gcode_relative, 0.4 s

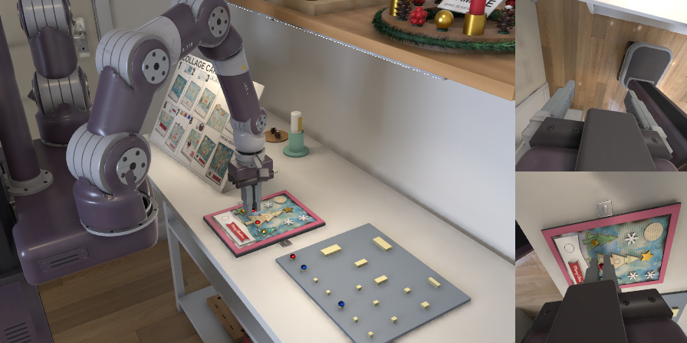R 396 -37 826, 0 0 -100, 100 1 0, 11. L 110 448 901, 0 -1 -100, 0 -100 1, 94. Base. Camera -91 -960 1495, 42 77 -48, 87 -49 -3

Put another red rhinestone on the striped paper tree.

T1 G91 G1 X0.3 Y-0.1 Z-13.1 A0.0 B0.0 C0.0 S0.0
